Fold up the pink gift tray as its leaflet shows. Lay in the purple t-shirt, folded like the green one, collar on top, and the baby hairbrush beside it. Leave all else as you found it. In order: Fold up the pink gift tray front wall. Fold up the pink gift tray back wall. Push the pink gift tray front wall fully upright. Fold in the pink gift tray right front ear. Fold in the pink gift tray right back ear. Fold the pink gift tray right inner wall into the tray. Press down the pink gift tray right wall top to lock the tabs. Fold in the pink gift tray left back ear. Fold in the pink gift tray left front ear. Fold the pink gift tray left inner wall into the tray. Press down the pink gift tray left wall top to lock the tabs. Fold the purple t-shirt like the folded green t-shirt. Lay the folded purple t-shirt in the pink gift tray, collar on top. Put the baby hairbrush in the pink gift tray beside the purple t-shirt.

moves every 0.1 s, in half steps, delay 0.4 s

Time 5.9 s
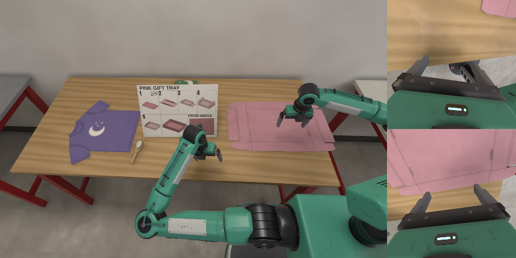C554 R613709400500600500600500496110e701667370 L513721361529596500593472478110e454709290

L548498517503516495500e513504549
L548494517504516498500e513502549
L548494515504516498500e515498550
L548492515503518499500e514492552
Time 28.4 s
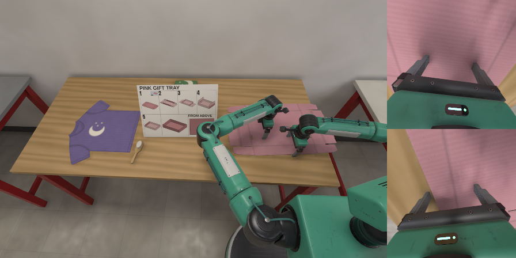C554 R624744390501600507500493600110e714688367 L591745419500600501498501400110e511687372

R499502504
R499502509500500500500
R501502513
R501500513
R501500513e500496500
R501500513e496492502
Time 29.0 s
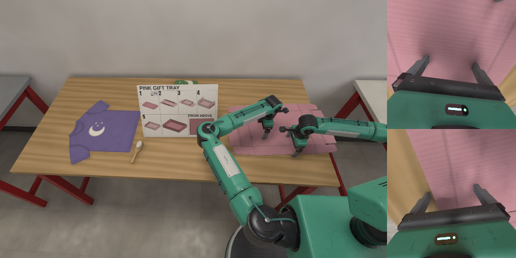C554 R623744390500600506499494600110e714688367 L591745419500600501498501400110e511687372

hold
hold
hold
L501532496
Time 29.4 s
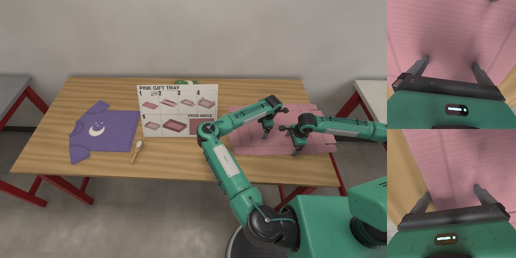C554 R623744392500600505499495600110e713688367 L591745419500600501498501400110e511686372

hold
hold
R501496510
R501490510504502501500
R501484510507502500500
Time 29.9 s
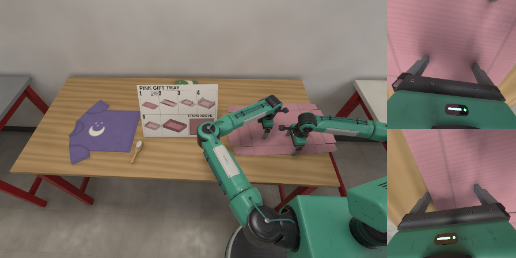C554 R623744392501600505499495600110e713687367 L591745419500600501498501400110e511687372

R500480512509502501500
R498476513511502502500
R500474514512502500500
R499472516512502500500
R499472516511502502500
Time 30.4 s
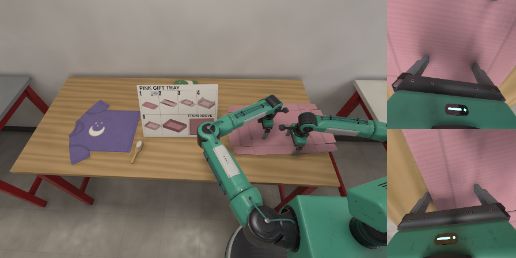C554 R623743392501600506499494600110e713687367 L591745419500600501498501400110e511687372

R497478515
R498488511506502502500
R500498500
R501500498 L499530494
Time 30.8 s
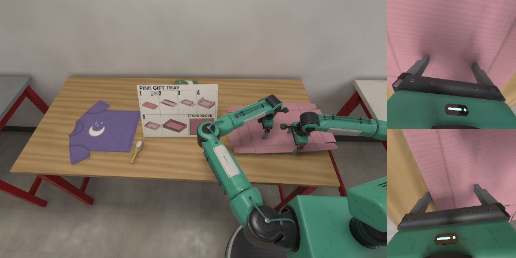C554 R623739393501599512498488599110e714684367 L591745419500600501498501400109e511687372

hold
hold
R500500500
R499502502
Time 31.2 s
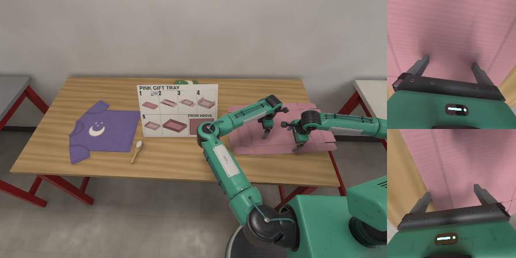C554 R623736395500599516499484599110e714683367 L591745419500600501498501400109e511687372

hold
R500500500
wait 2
R501502496497500501500
R501504491
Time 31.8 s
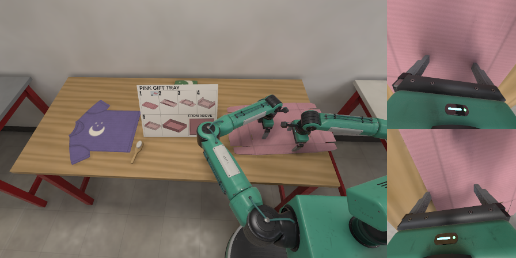C554 R623736395500599516499484599110e714683367 L591745419500600501498501400109e511687372

R501508484496500499500
R500510481493500500500
R501516484491500499500
R500520488491500499500
R500522493492500502500
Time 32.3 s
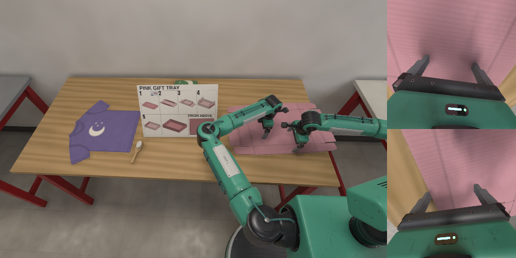C554 R623737394500599515499485599110e714683367 L591745419500600501498501400109e511687372

R501522496492500502500
R500518500
R499512502
hold
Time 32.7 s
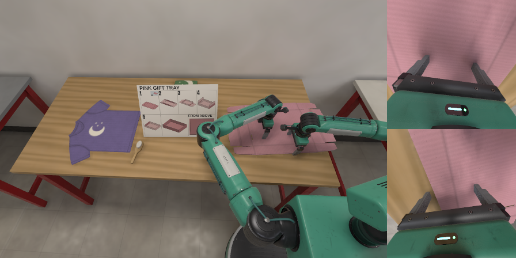C554 R623740391500600509499491600110e714685367 L591745419500600501498501400109e511687372

hold
hold
R501500503
R500500507
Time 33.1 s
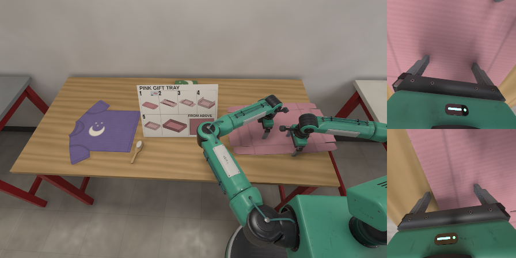C554 R623744391500600506499494600110e714688367 L591745419500600501498501400109e511687372

R499500509
R500500507
R500500507
R500500507
hold
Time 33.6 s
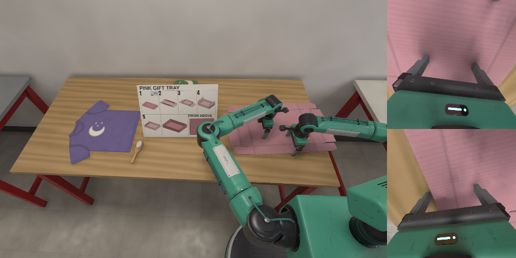C554 R623744392500600506499494600110e714688367 L591745419500600501498501400109e511687372

hold
hold
R501500506
R500500507
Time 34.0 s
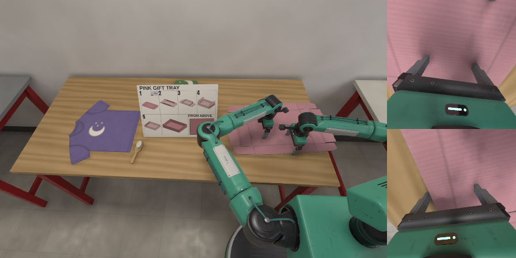C554 R623744393500600505499495600110e714688367 L591745419500600501498501400109e511687372

R500498507504502501500
R500494507507502500500
R500490507512502500500
R500490507514500500500
R500488507514500500500
R500488507514502500500e503482499
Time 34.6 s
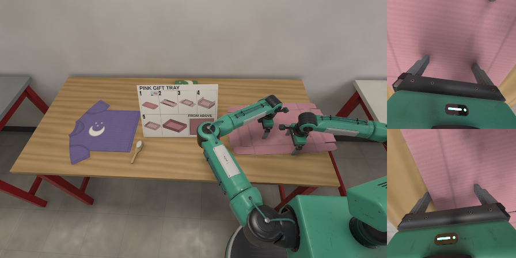C554 R623744393500600506499494600110e713688367 L591745419500600501498501400109e511687372

R500488507514502500500e503482499
R500490507512502500500
R500494507
hold
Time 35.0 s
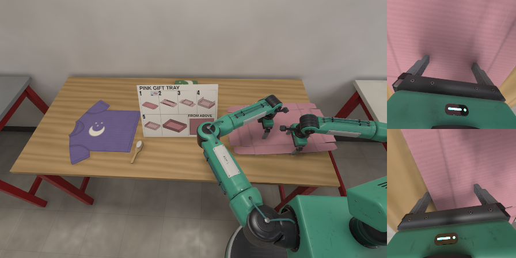C554 R623742393500599514498486599110e714687367 L591745419500600501498501400109e511687372

hold
R501496510506500502500
R501494510509500501500
R501492510510502499500
R501490510512502500500
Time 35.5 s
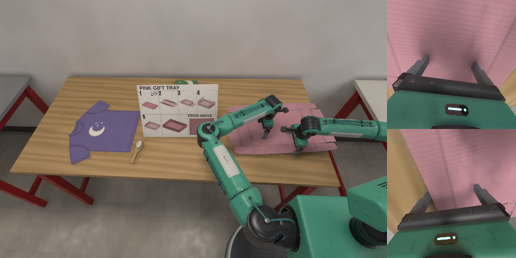C554 R623740393500598519499481598110e715684366 L591745419500600501498501400109e511687372

R500488512513502502500
R500488512514502500500
R500486512514502500500
R501486510513502502500
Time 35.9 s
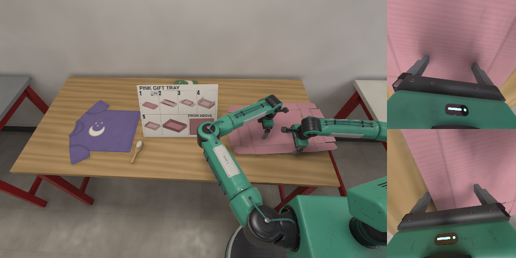C554 R623740393500598522499478598110e715684366 L591745419500600501498501400109e511687372

R501486510513502502500
R501488510512502500500
R499490509510502499500
hold
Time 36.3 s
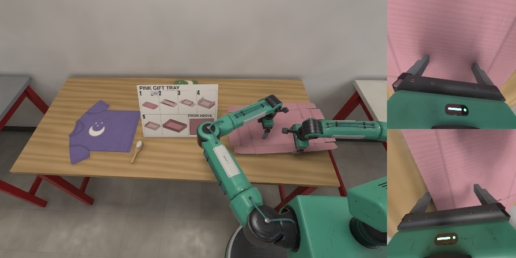C554 R623738393500596528498472596110e716683366 L591745419500600501499501400109e511687372

hold
R500494512506502502500
R500492512
R500490514506502502500
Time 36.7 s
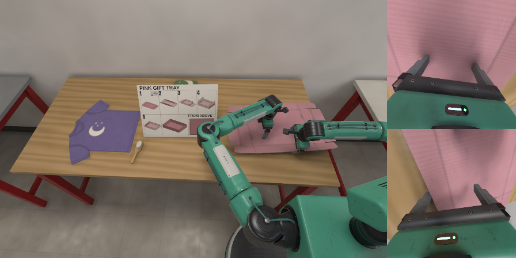C554 R623736393500594534499466594110e716682366 L591745419500600501499501400109e511687372

R500488514
R499486516 L500532493
R499486516
R498486518
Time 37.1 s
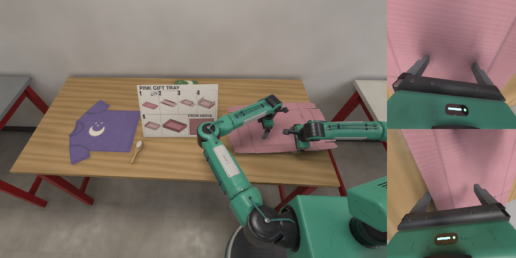C554 R623736393500594535498465594110e716681366 L591745419500600501499501400109e511687372

R500486519
R498486521
R498486521
R500486522
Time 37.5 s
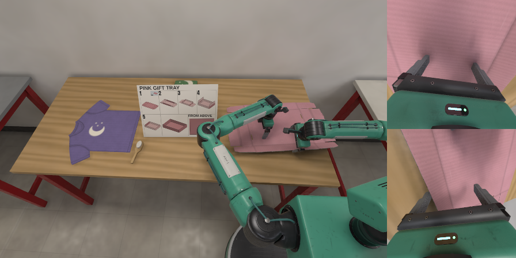C554 R623734394500594535498465594110e716681366 L591745420500600501499501400109e511687372

R500488522
hold
hold
hold
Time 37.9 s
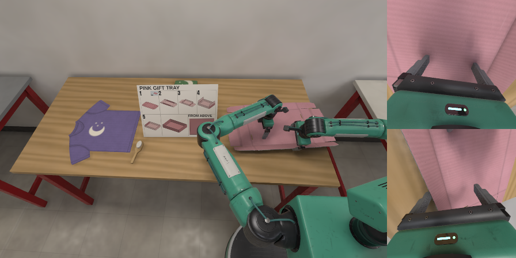C554 R623732396500594535498465594110e716679366 L591745420500600501499501400109e511687372

R501498517
R499496523
R500498529502502501500
R500502529497502501500
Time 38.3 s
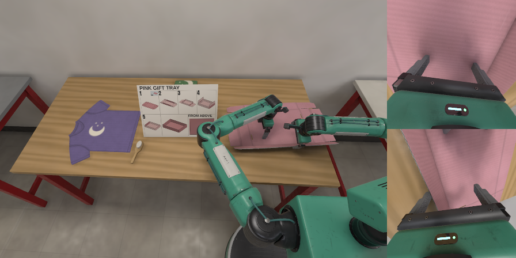C554 R623730397500594535498465594110e716679366 L591745420500600501499501400109e511687372

R501506532494502501500
R501510532493502500500
R501514532488502500500
R500516529486500500500
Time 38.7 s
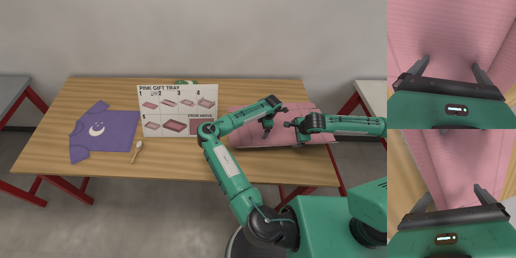C554 R623729399500594534499466594110e715678366 L591745420500600501499501400109e511687372

R500516529486500500500
R502516530487502498500
R501514527488502500500
R502512523490502501500
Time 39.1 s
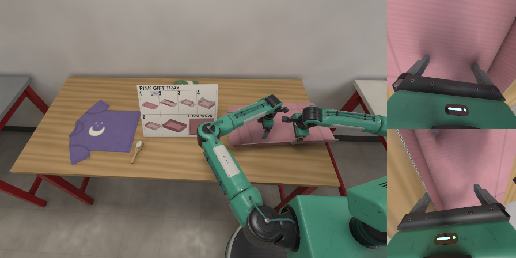C554 R623731404500597525499475597110e713680367 L591745420500600501499501400109e511687372

R502510516
Re500496500
hold
hold
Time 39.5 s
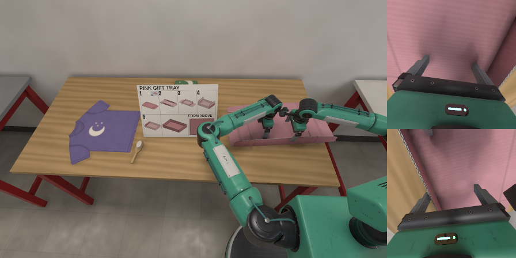C554 R623733409500599512499488599110e710682369 L591745420500600501499501400109e511687372

R503502495503500499500
R503498485501500498500
R502482482
R502464487498500499500
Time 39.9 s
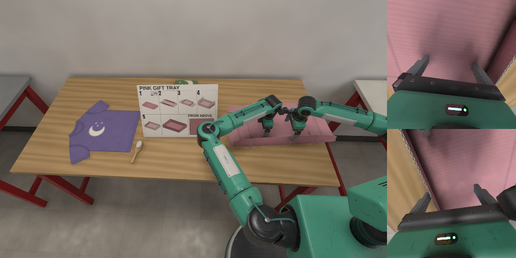C554 R623733410499600509499491600110e709682369 L591745420500600501499501400109e511687372

R500452500496502499500
R501454513 L500530493
R503468531497500501500
R503486543494500501500
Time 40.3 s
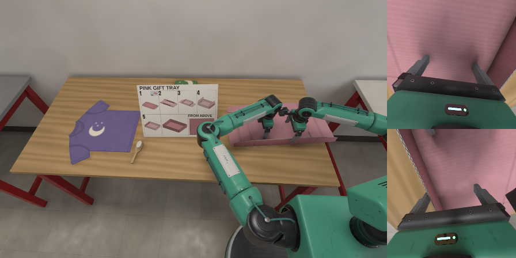C554 R623732407500600508499492600110e710681369 L591745420500600501499501400109e511687372

R503494550
R506498549498500499500
R505500539
R503500528500500500500e485494505
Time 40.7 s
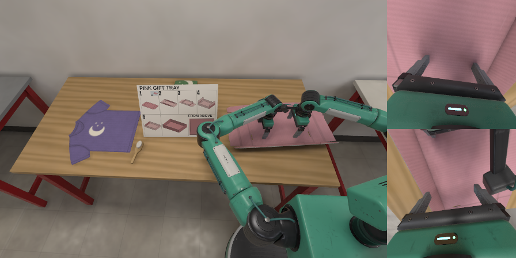C554 R624724410500600506499494600110e708677369 L591745420500600501499501400109e511687372

R502500516
hold
hold
hold
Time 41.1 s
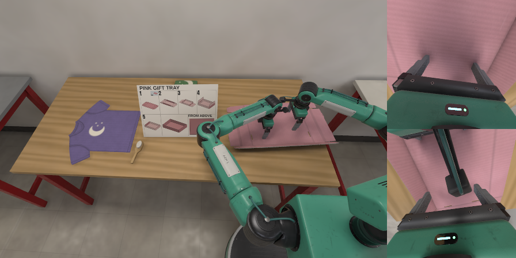C554 R624723420500600503499497600110e704677370 L591745420500600501499501400109e511687372

L500524493
L499518494
L502510501
L502506508
L501506510
hold
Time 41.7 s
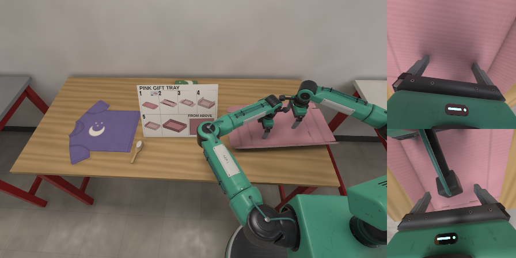C554 R624723422500600503500497600110e703676371 L591745420500600501499501400109e511687372

hold
hold
L502502511500494500486
L506500520500490500500
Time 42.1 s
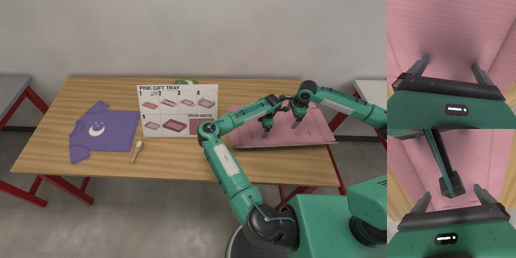C554 R624723422500600503500497600110e703676371 L591745421500600501498501400110e511687373

L505500518502492501500
hold
hold
L501500498500500500500
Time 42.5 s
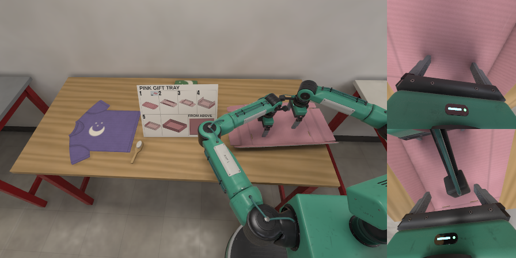C554 R624723422500600503500497600110e703676370 L591745423500600501500501400096e512687373

hold
hold
L499502497
L499508497
L499510497
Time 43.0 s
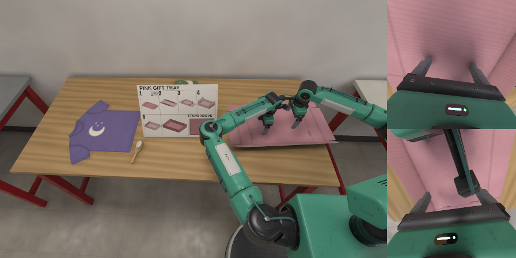C554 R624723422500600503500497600110e703676371 L592745424500600501503501400096e514686374

L499512497
R500500500 L499514497
hold
hold
hold
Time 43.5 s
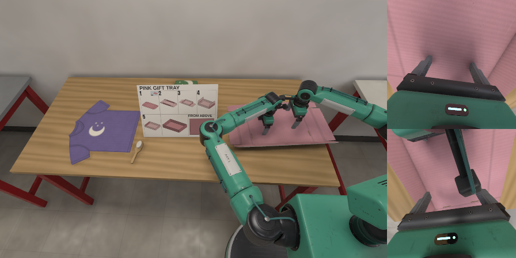C554 R624723422500600504500496600110e703676371 L592745424500600501503501400096e514687374

L501514496
L499514490
L499514480500502500500
L499514473500504500500
L498514470502506501500
L497516469502506501500
L497516469502506501500
L497516469502506501500
